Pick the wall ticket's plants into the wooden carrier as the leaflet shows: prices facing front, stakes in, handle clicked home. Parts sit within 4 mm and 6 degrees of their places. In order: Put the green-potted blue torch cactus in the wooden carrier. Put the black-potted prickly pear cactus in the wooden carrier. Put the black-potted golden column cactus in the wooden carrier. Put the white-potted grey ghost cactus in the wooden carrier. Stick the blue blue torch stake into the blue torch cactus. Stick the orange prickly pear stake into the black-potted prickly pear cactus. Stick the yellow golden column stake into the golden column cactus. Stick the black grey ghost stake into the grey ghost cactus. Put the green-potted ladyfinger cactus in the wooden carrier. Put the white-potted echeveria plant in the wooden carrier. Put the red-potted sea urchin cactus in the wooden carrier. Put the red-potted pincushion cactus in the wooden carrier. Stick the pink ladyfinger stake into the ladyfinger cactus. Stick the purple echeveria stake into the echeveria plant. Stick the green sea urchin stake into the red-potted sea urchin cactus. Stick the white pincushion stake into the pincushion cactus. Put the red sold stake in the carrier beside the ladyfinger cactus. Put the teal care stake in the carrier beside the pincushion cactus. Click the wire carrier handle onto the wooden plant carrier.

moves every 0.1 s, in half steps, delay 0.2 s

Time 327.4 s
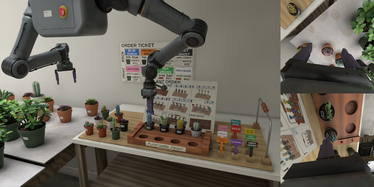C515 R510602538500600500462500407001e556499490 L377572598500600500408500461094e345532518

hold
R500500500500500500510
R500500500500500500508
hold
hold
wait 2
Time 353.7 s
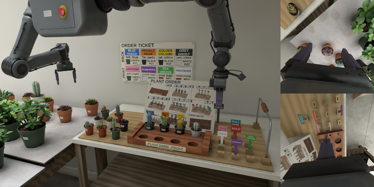C515 R584581497500600500463500407001e558465447 L377572598500600500408500461094e345532518

R443520570
R460550543e513532545
R478564519e509526538
R493552506
R499532497
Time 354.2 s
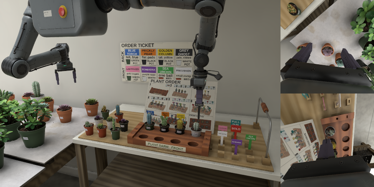C515 R569588515500600500463500407001e561473458 L377572598500600500408500461094e345532518

R499514497
hold
hold
R501500498
R501504498
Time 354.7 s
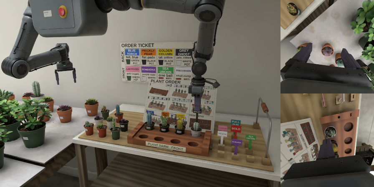C515 R569594515500600500463500407001e561475460 L377572598500600500408500461094e345532518

R500510500
R499512502
R500510500
R501510498
R500512500
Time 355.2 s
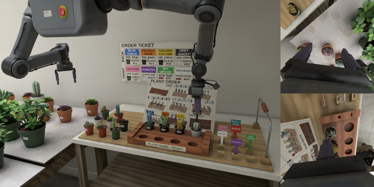C515 R569596515500600500463500407001e561476461 L377572598500600500408500461094e345532518

R499512502
R500510500
R501510498
R500512500
R500512500
